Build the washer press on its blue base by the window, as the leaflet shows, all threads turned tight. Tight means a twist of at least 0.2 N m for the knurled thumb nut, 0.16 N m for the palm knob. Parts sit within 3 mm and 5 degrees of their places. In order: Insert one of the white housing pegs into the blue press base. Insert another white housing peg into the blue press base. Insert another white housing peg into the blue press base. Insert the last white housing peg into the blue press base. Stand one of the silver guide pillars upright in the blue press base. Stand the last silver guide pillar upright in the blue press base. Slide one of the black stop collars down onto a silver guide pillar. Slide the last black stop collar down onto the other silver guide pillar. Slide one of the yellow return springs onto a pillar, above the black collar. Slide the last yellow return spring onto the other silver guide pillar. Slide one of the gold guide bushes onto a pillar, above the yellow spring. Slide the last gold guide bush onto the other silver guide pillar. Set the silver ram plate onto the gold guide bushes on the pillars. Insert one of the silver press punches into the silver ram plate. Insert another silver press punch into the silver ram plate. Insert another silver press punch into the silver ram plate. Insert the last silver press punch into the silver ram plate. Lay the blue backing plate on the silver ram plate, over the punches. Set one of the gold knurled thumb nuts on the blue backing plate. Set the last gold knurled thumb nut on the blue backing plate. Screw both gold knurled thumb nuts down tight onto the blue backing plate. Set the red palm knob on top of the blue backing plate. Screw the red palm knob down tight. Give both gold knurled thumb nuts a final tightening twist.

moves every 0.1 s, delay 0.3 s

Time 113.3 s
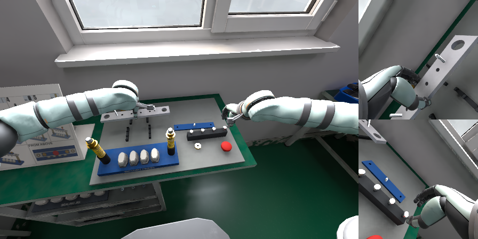C548 R552610346499600500486500599033t512517605i520562605m506562606e619550285 L455611357490599499515500401038t514486605i520436606m505436606e405559288 E491541

L510459453499499500500
L510465454
L508476461
L506487471
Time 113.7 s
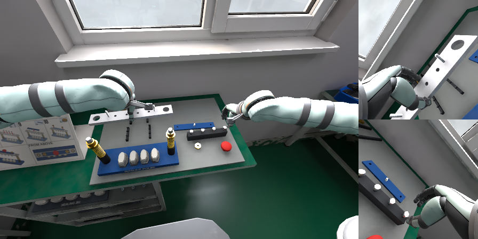C548 R552610346499600500486500599033t512517605i520562605m506562606e619550285 L459592337490599499516501401038t514486605i520436606m505436606e398546285 E491541

L503495484
L501500493t501469490i499516496m500515494
hold
hold
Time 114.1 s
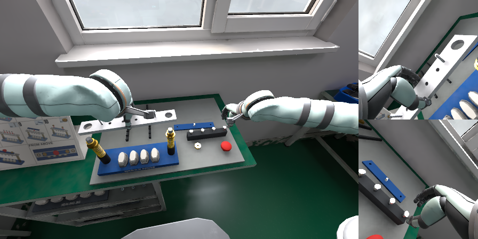C548 R552610346499600500486500599033t512517605i520562605m506562606e619550286 L462584323490599499516500401038t514486605i520436606m505436606e397535283 E491541

hold
hold
hold
hold
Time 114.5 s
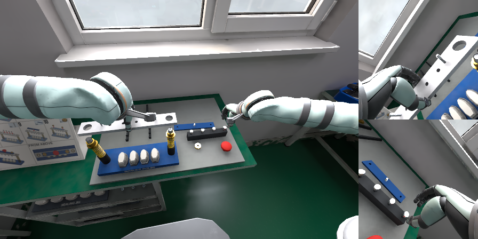C548 R552610346499600500486500599033t512517605i520562605m506562606e619550285 L462585322490599498516500401038t513486605i520436605m505436605e398535283 E491541

hold
hold
L500498494498500500500
L501498488495500500500
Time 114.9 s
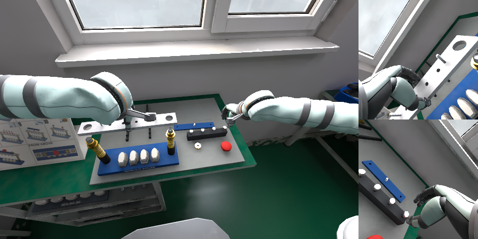C548 R552610346499600500486500599033t512517605i520562605m506562606e619550286 L462585322490599498516500401038t513486605i520436605m505436605e398535283 E491541

L502499485492501499500
L502499484491501499500
L501499490494500499500
L500500497496500500500
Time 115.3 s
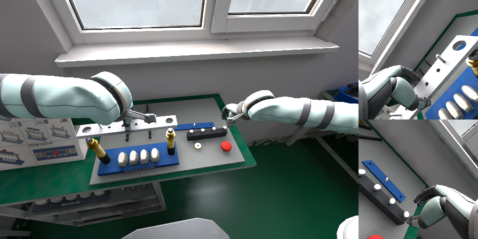C548 R552610346499600500486500599033t512517605i520562605m506562606e619550286 L463585319490599493516494401038t513486605i520436605m505436605e398534283 E491541

L499503500493500499500
L499505501491500498500
L499506502493500499500
L499506502496500500500
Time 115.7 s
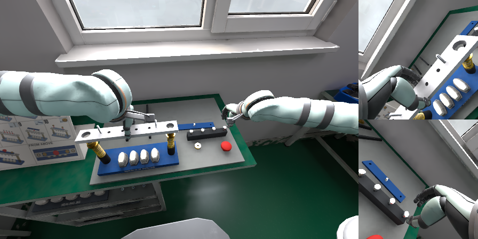C548 R552610346499600500486500599033t512517605i520562605m506562606e619550286 L463587316491598483515484402038t513486604i520436605m505436605e398533283 E491541

L499504500
L500501498
L500499497
L500498496
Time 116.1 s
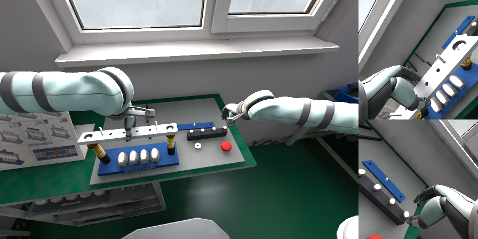C548 R552610346499600500486500599033t512517605i520562605m506562606e619550285 L463590316492596474515475404038t513486604i520436605m505436605e398536284 E491541

L500497495502500500500
L500497495505500500500
L500498495508500501500
L500499496511500502500
